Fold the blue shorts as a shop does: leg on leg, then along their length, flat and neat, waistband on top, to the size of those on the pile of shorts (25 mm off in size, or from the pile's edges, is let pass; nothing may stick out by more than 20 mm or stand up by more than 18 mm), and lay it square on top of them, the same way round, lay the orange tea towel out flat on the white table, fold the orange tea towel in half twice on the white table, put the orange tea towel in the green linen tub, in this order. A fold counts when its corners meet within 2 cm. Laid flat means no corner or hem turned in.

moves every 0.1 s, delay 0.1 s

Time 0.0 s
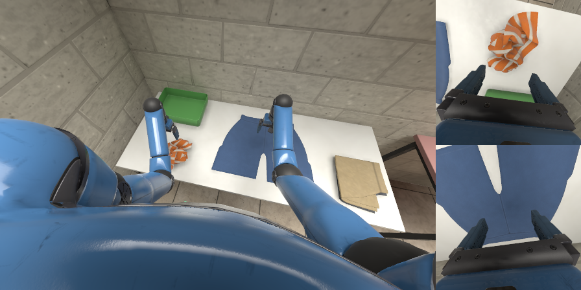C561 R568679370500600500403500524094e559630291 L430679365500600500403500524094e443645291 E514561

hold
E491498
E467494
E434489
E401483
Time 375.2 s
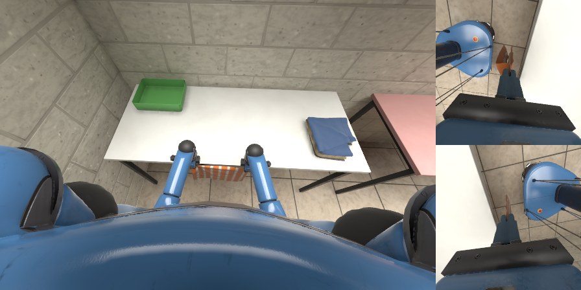C562 R540714325500600496493496400003e552650248 L463714331500600497507503600003e446650255 E505562

R502508525496500500500 L502508525496500501500
R502508526495500500500 L502507525496500500500
R502507526495500501500 L501507525495500500500
R501505524496500501500 L501505524495500501500
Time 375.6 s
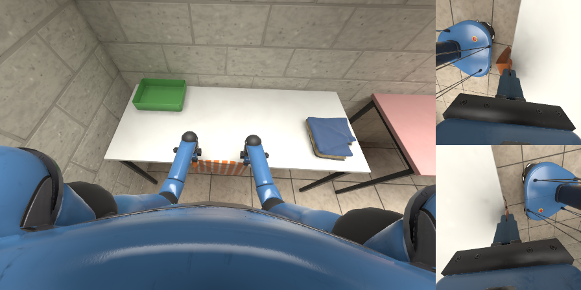C562 R541718337500599490493490401003e550647264 L463718342499600490507510599003e449648270 E505562

R501504521496500500500 L501504522496500501500
R501503517497500500500 L501503518497500500500
R501502512498500500500 L501502513498500500500
R501500506
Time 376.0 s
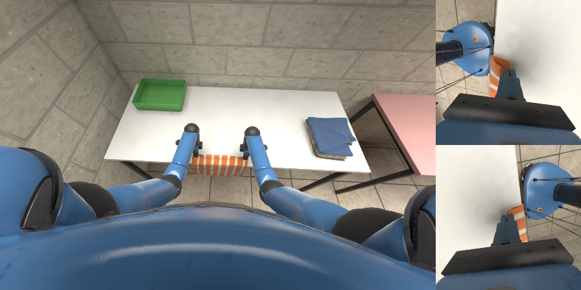C562 R541720346499599483493483402003e549643278 L464720351499599484507517598003e451644284 E505562

L500499501
hold
hold
R500500500 L500500500
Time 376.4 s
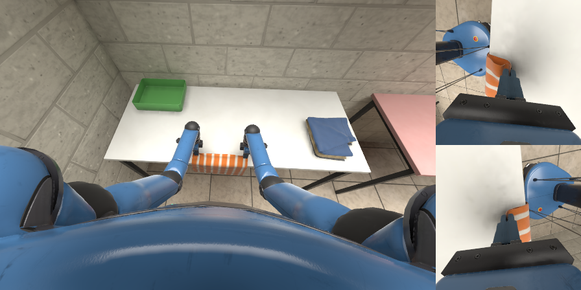C562 R541720348499598483493483402003e549641281 L464720353499599483507517598003e451643287 E505562

hold
B503500500
B507500500
B511500500
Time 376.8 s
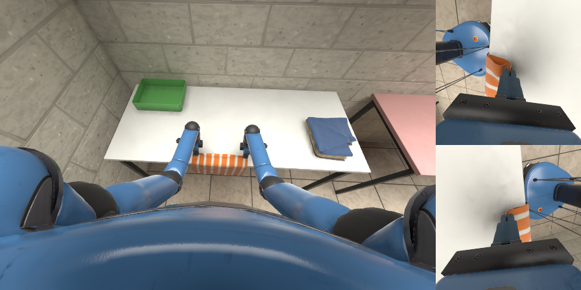C562 R541720348499599483493483402003e549641281 L464720353499599483507517598003e451643287 E505562

B515500500
B520500500
B523500500
B526500500
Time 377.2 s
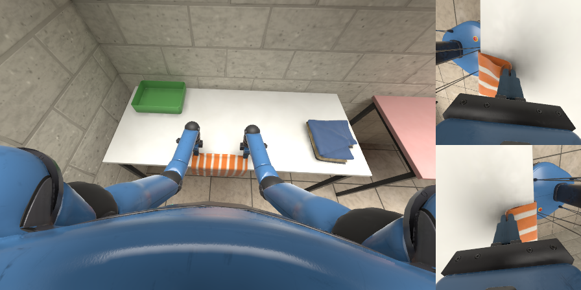C562 R541720348499599483493483402003e549642282 L464720354499599483507517598003e451643288 E505562

B529500500
B531500500
B532500500
B534500500
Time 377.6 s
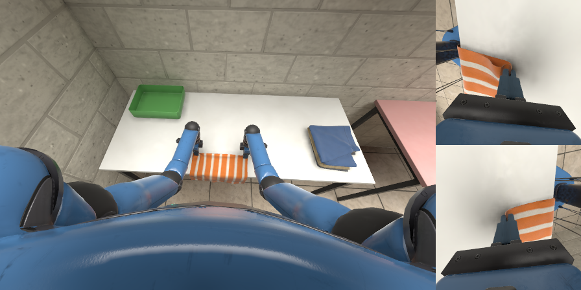C562 R541720348499599483493483402003e549641281 L464720353499599483507517598003e451643287 E505562

B535500500
B535500500
B534500500
B533500500
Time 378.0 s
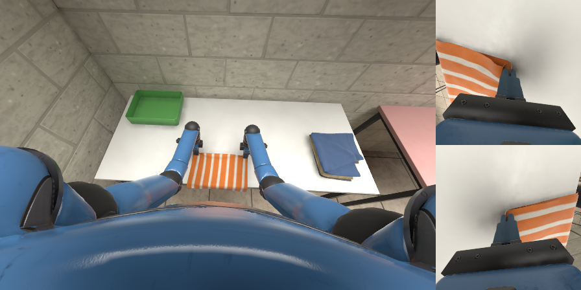C562 R541721348499598483493483402003e549641281 L464721353499599483507517598003e451643287 E505562

B531500500
B529500500
B527500499
B524500499
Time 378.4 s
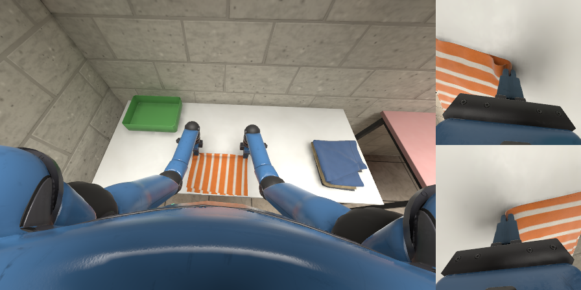C562 R541721348499598483493483402003e549641281 L464721353499599483507517598003e451643287 E505562

B521500500
B517500501
B513500500
B508500500
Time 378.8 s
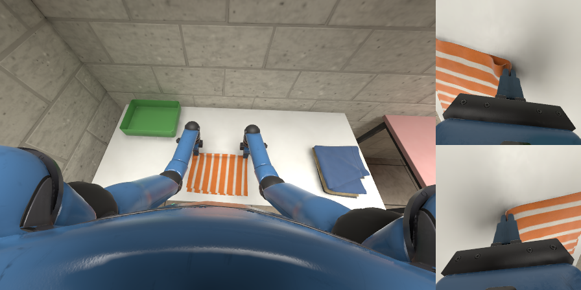C562 R541721347499598483493483402003e549641281 L464721353499598483507517598003e451643286 E505562

B504500500
hold
hold
hold
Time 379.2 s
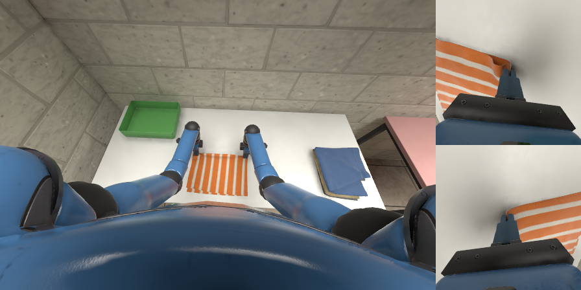C562 R541721348499598483493483402003e549641281 L464721353499599483507517598003e451643287 E505562

hold
hold
R500503503498500500500 L500503503498500500500
R500505506497500500500 L500505505497500500500
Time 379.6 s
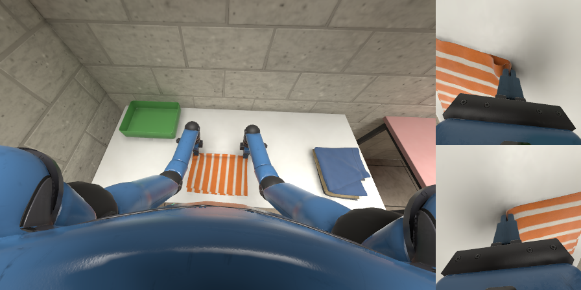C562 R541721348499598483493483402003e549641281 L464721353499599483507517598003e451643287 E505562

R501505507497500500500 L500505507497500500500
R501505506497500500500 L500505506497500500500
R500502504 L500503503498500500500
L500500501
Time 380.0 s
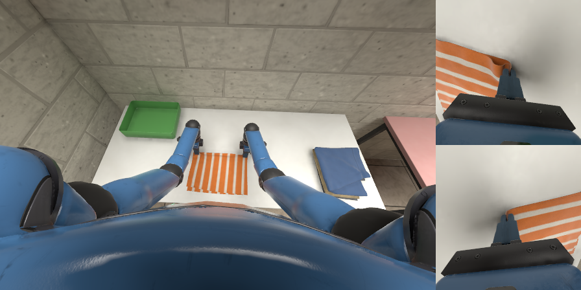C562 R541723350498598478494478403003e549637289 L464723356499598478507522597003e452640294 E505562

hold
hold
hold
R501500500500500500509
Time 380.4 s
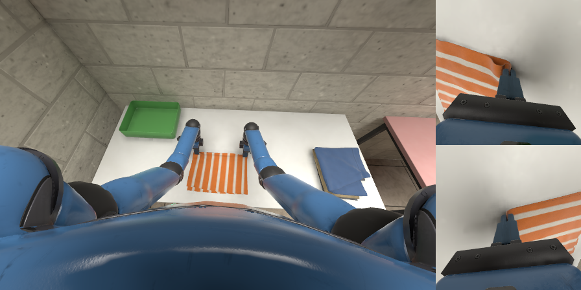C562 R541723351498597478494478403003e549637290 L464723356499597478507522597003e452639295 E505562

hold
R501500500500501500526
R500500501
R500499503500500500527
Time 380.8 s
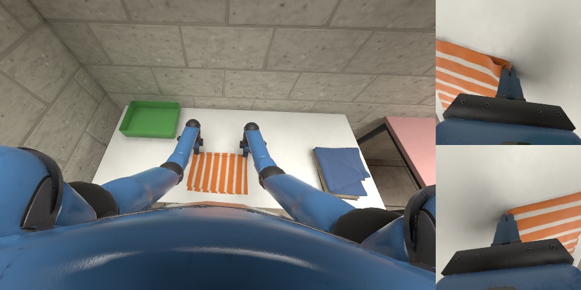C562 R542723351498597478493478403003e549637289 L464723356499597478507522597003e452639295 E505562

R501497509501500500500
R501496513502500500500
R501495512503500500500
R500495507503500500500
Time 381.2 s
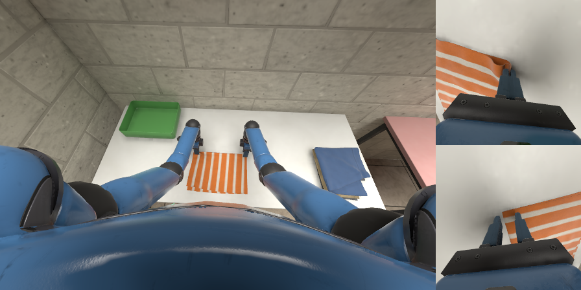C562 R542722354498598479493479402030e549635293 L464723356499598478507522597003e452639295 E505562

R500492504504500499500
R499490501504500499500
R499489499503500500500
R498487499503500500500
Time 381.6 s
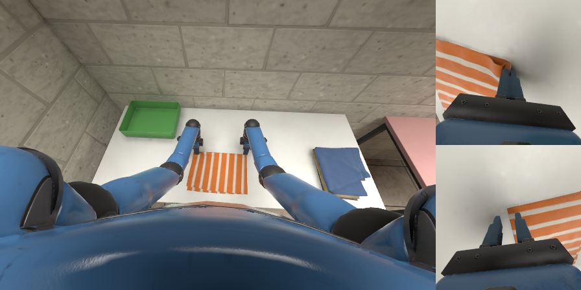C562 R542719357499599485493485401030e549637289 L464723356499597478507522597003e452639295 E505562

R498486499504500500500
R498487498503500500500
R499489498502500500500
R499491498
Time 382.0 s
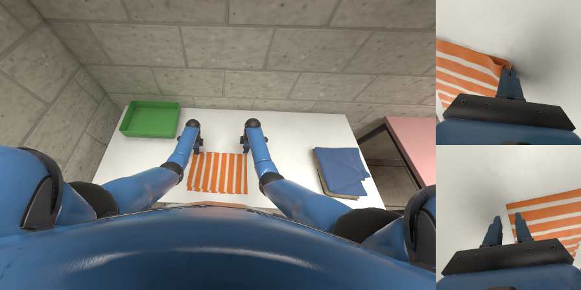C562 R541713356499599490492490401030e549640284 L464723356499597478507522597003e452639295 E505562

R499495499501500500500
hold
hold
hold
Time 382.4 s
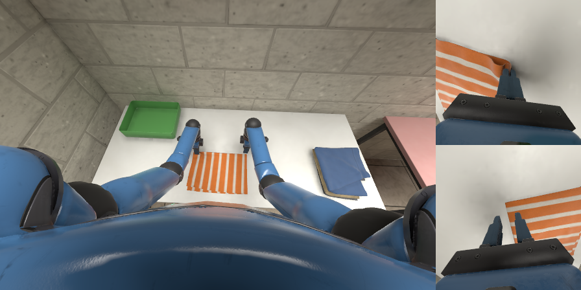C562 R541711356499600491492491401030e549641282 L464723356499598478507522597003e452639295 E505562

hold
R490499495500500502500
R478499489501500504496
R469499484502500506500
R463499481503500507493
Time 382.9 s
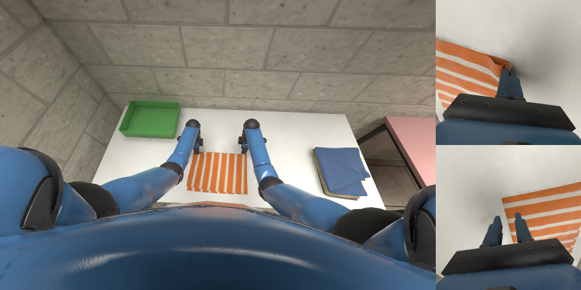C562 R536711353496600492493492401030e548642279 L464723356499597478507522597003e452639295 E505562

R461499479503500507500
R461499479503500508497
R461499480503500509500
R461500480502501508497
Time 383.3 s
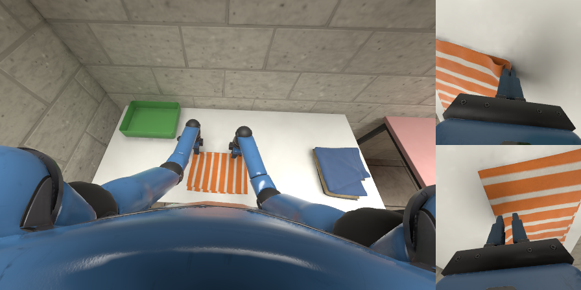C562 R519710345485599497493496400020e546646269 L464723356499597478507522597003e453639295 E505562

R462500479502501508500
R462499480503500508497
R462499479502500508500
R462500478501500509497
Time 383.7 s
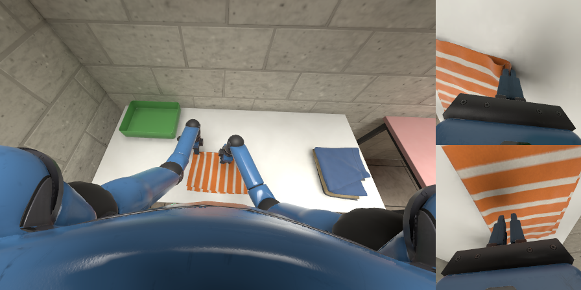C562 R502710336474597501493499400014e546648261 L464723356499597478507522597003e452639295 E505562

R463502479501500509500
R463505479501500509500
R463507479501500509500
R464509478500500508496
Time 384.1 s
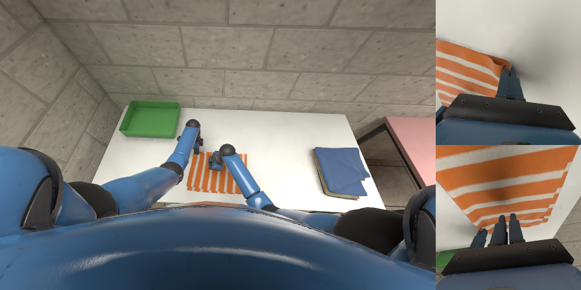C562 R485711327462592503493500400011e546649255 L464723356499598478507522597003e452639295 E505562

R464511478500500508500
R464512478501500509495
R467513480501500508500
R472512482500500507500
